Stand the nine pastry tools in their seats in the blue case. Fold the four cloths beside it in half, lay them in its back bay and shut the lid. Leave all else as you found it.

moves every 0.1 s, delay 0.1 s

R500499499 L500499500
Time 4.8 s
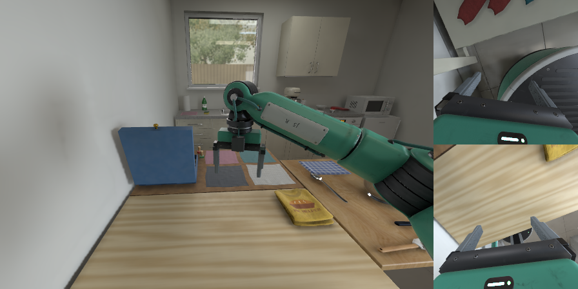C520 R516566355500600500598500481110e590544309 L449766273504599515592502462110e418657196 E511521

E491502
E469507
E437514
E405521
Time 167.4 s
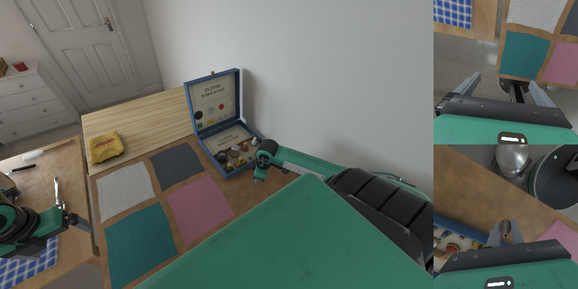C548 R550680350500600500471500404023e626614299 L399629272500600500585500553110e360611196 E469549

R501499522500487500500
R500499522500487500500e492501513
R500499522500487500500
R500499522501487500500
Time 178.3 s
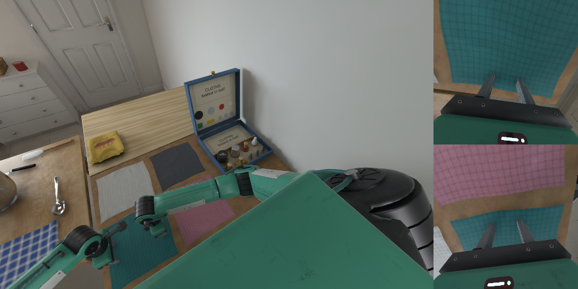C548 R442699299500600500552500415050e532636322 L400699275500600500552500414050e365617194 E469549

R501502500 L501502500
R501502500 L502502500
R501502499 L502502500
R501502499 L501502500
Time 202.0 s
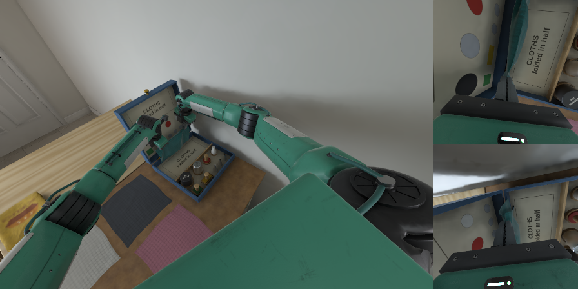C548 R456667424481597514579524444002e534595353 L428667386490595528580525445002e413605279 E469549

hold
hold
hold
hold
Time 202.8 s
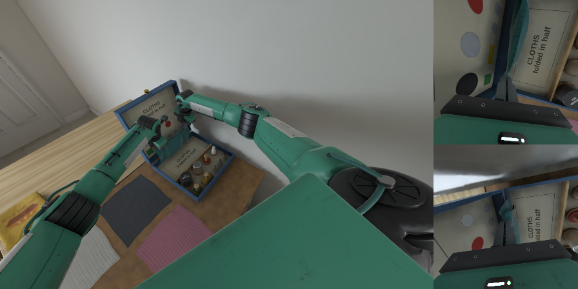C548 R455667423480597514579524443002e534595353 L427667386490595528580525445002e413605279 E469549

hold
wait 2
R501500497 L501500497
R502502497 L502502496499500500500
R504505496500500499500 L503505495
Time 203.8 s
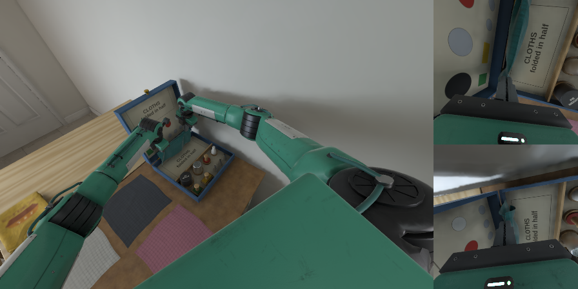C548 R458671422482597513579522443002e536598352 L430671384491596526580523444002e414607279 E469549

R509509492 L507509492
R509509492499500499500 L508509492499500499500
R509508492499500498500 L509508492499500499500
R508508492 L509509491498500499500
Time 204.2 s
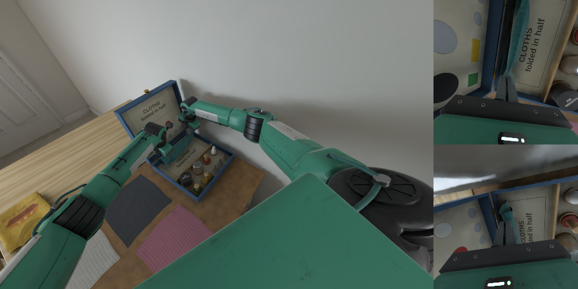C548 R462676419483598512579520443002e540600352 L434676381492597524580521444002e416609278 E469549

R508508492500500499500 L508509491
R509508492499500499500 L508508492499500499500
R509509492499500498500 L508508493499500498500
R508509492499499498500 L508509492499500498500
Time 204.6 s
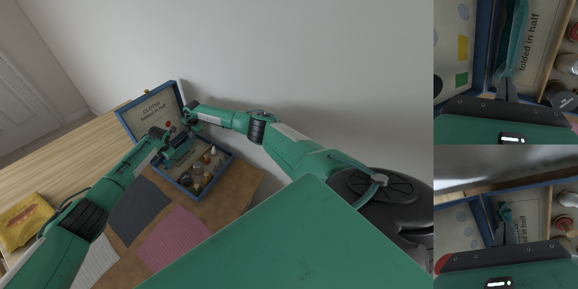C548 R466680416485598511580518442002e543602352 L437680378493597522580518443002e417611277 E469549

R508508493 L508509492499500498500
R508508493499500499500 L508509492
R509508492499500498500 L509508492499500499500
R509508492499500498500 L508509492499500499500
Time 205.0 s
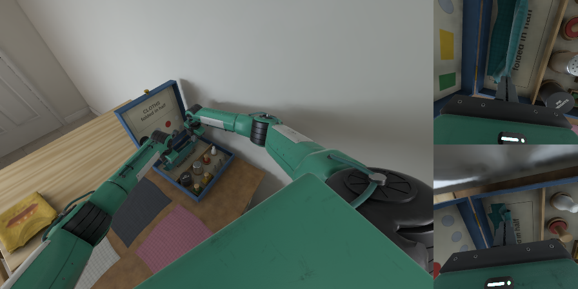C548 R469685414488599509581515443002e545604351 L441685375495598520581516443002e419614275 E469549

R508508493499500499500 L508509493499500498500
R508509493499500499500 L508509493
R508509492499500498500 L507509493499500499500
R508509492 L507509492499500499500
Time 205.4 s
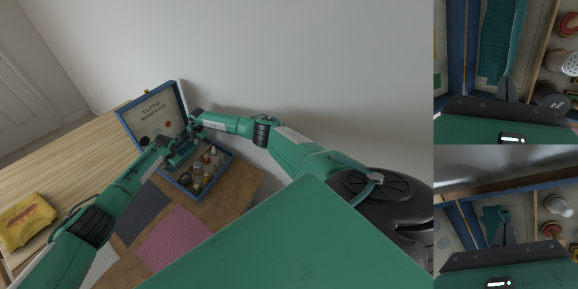C548 R473689411490599507581513442002e548605350 L445689373497598519581513443002e421616274 E469549

R508509493499500499500 L508509492499500498500
R508508493499500499500 L507508493
R507507494499500499500 L506507494500500499500
R506506495 L506506494500500499500
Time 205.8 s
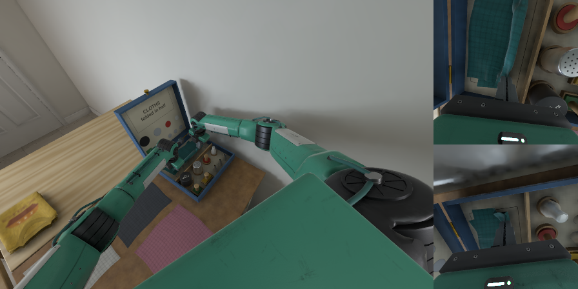C548 R476693408491599506581510442002e550607349 L448694370499599517581511442002e422619273 E469549

R504504495500500499500 L505504495499500499500
R503502496 L503502497
R501501497500500499500 L502501497500500499500
hold
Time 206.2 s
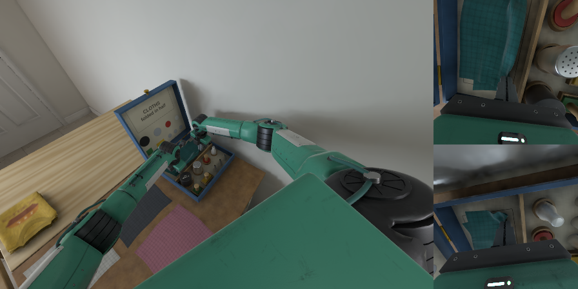C548 R478695407492600506581509442002e551608349 L450696369500599516581509442002e423619273 E469549

R500500498
hold
hold
hold
hold
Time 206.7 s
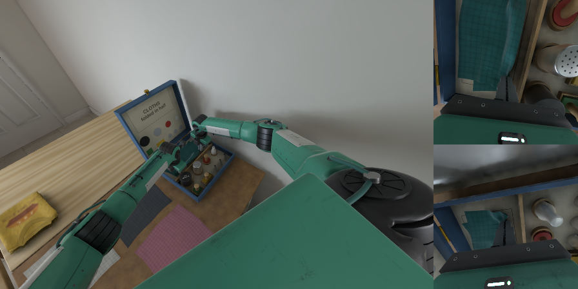C548 R478695407493600505581509442002e550608349 L450696369501599516581509442002e423620273 E469549

R500499499500500500516 L499498499500500500516
R500498499 L499497499
L500497499
hold
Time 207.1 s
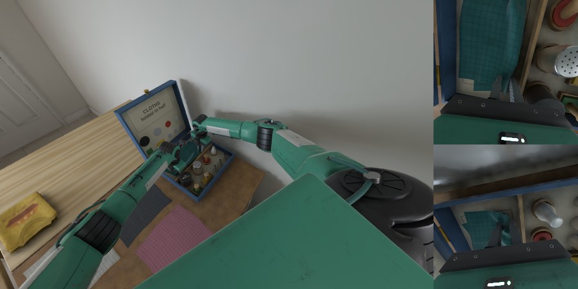C548 R478695407493600505581509442018e550608349 L450696369501599516581509442018e423619273 E469549

hold
hold
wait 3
R500498498500500500503 L500499498500500500503
R500498498500500500503
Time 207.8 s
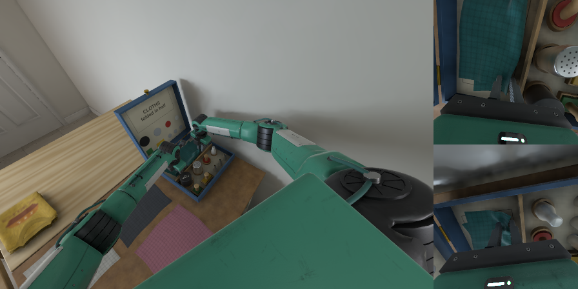C548 R478695407493600505581509442018e550608349 L450695369501599516581509442019e423619273 E469549

hold
R500499499500500500497
hold
hold
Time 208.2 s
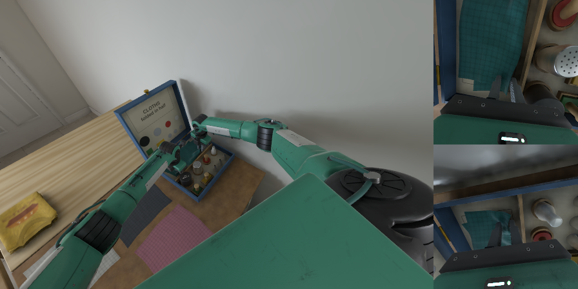C548 R478695407493600505581509442018e550608349 L450696369501599516581509442021e423619273 E469549

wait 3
R500493498500500500503 L499493499
R500488499500500500504 L499487499
R499485499 L499485499
R499486499 L499486498500500500503
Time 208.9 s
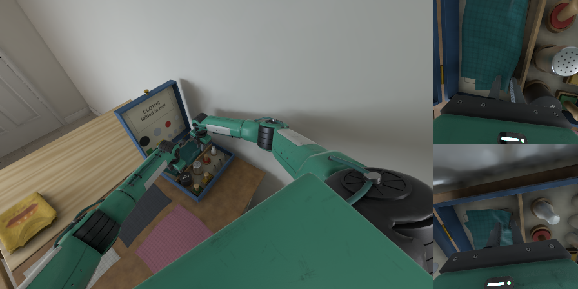C548 R478693407493600505581509442022e551607349 L450693369501599516581509442021e422619273 E469549

R500486499 L498487498
R500486499 L499487499
R499486499e499499501 L500487499
R499487499 L500487499
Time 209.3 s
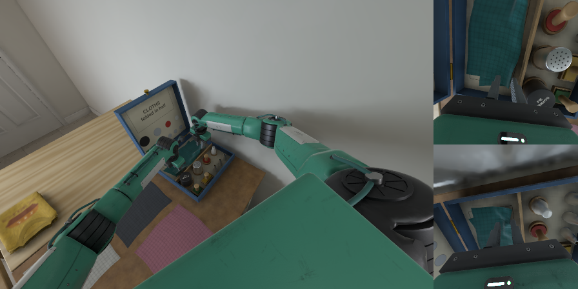C548 R478687407493600505581509442022e554604351 L450687369501599516581509442024e419618273 E469549

R500492498 L499491499
hold
R500498499
hold
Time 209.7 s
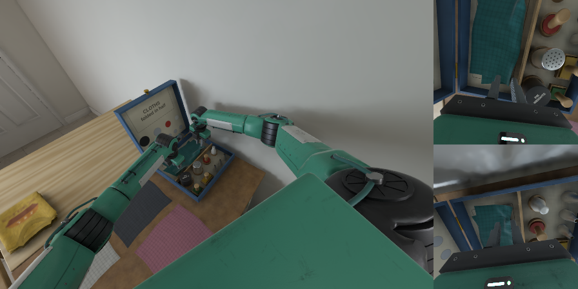C548 R478684407493600505581509442022e554604351 L450684369501599516581509442024e418617273 E469549

hold
hold
Re494506497
Re493514493
Re492519490
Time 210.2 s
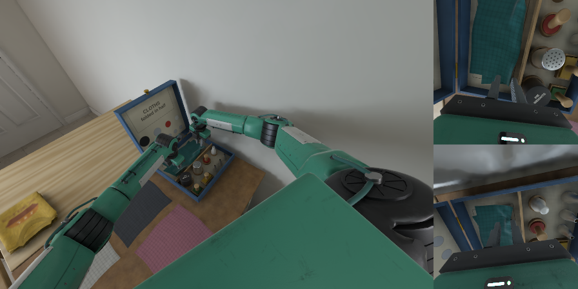C548 R478684407493600505581509442022e554605351 L450684369501599516581509442024e418617273 E469549

R499499498e491521488
R499499499e490520487
Re489519487
Re488518487 Le500496503
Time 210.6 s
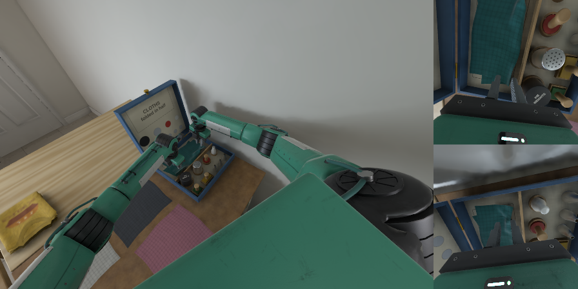C548 R478684407493600504581509442022e552613346 L450684369501599516581509442024e418617273 E469549

Re486518486
R500498499e485516486
Re486513488
hold
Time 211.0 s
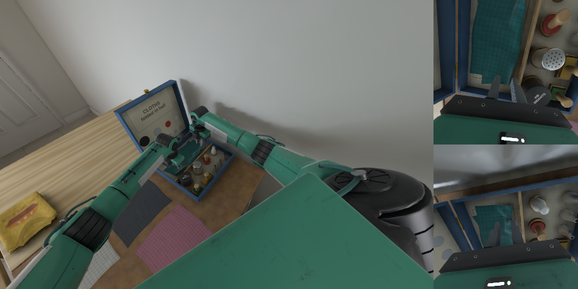C548 R478684407493600504581509442022e548621339 L450684369501599516581509442024e418617273 E469549

hold
hold
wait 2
Re497503500 Le500502502
hold
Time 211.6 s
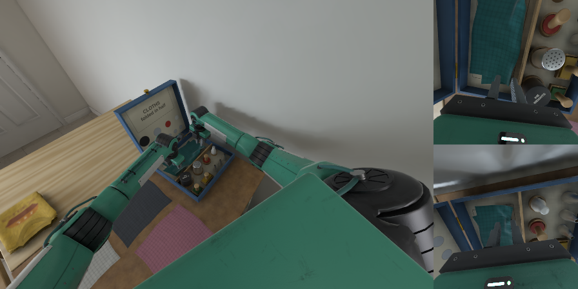C548 R478684407493600505581509442022e547624338 L450684369501599516581509442024e417617273 E469549

R500498498e498506502 L499498498e499506502
R500497499501500500500e499508503 Le498508502
Re500510503 Le497510502
Re499510504 Le497509503
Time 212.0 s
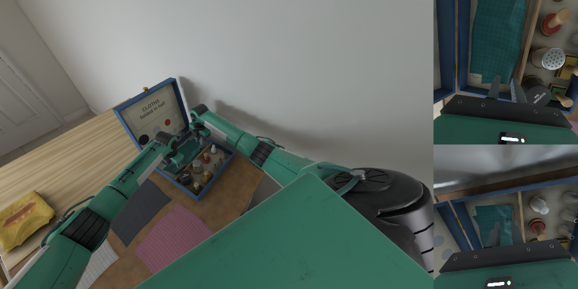C548 R478679407493600505581509442022e548623338 L449679369501599516581509442024e416616273 E469549

Re499512504 L500498499e497511503
Re499513504 Le497512503
Re499513505 Le496512503
Re498513505 Le496513503
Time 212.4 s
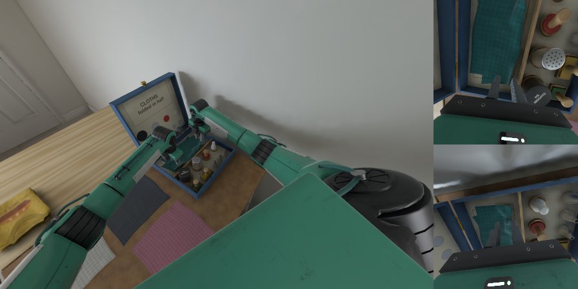C548 R478673408493600505581509442022e549621339 L449673369501599516581509442024e414614274 E469549

Re498514505 Le497513503
Re498514505 Le497513504
Re498514505 Le497513504
Re498514505 Le497513504
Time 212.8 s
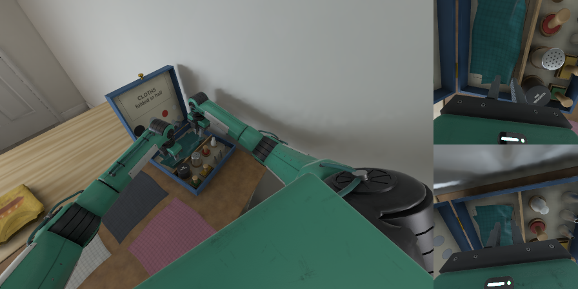C548 R478664408493600505581509442022e549619341 L450664369501599516581509442024e412611275 E469549

Re498513505 Le497513504
R500498498e497513505 Le498513504
Re497513505 L500499498e498513504
R500499498e497513505 Le498512504
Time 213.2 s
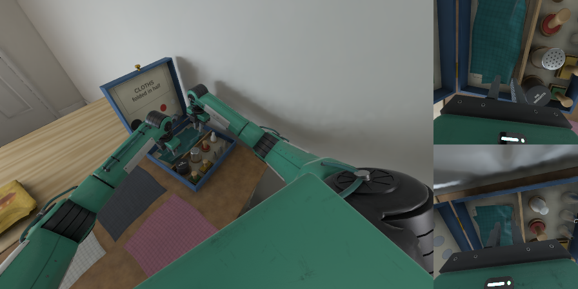C548 R478653408493600505581509442022e550617344 L450654369501599516581509442024e409609277 E469549

Re496512505 Le498512504
Re496512505 Le499511504
R500499499e496512505 Le499511504
Re496510505 Le499510504
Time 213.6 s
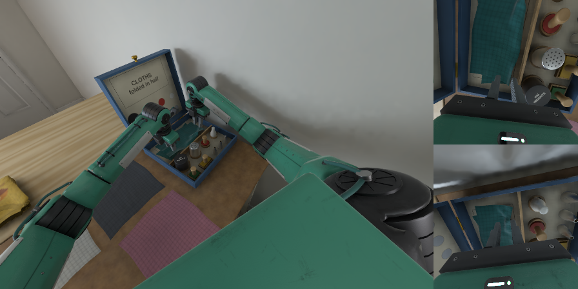C548 R478645407493600505581509442022e550614346 L450645369501599516581509442024e408605278 E469549

Re496507504 Le500508503
Re496506503 Le500506503
L500500498
R500500498e497503502 Le501503502
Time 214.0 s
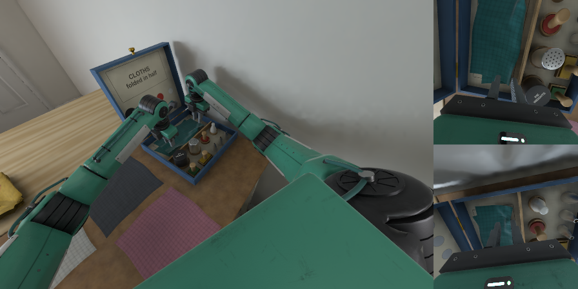C548 R478639408493600505581509442022e549612347 L450639369501599516581509442024e408602279 E469549

Re497502501
hold
L500499499
hold
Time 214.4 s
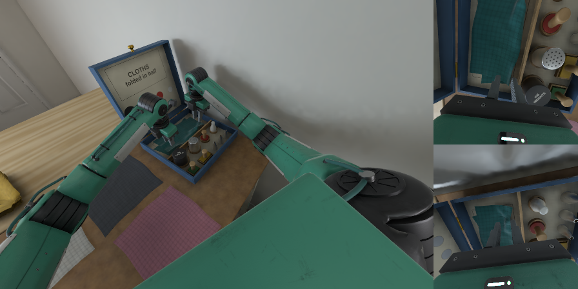C548 R478638408493600505581509442022e549611347 L450638369501599516581509442024e408602279 E469549

hold
hold
R497500503500500499500 L495500501499500500500
R495501507499500498500e492489507 L490501504498500500500
R492501510e491483510 L486501507497500500500
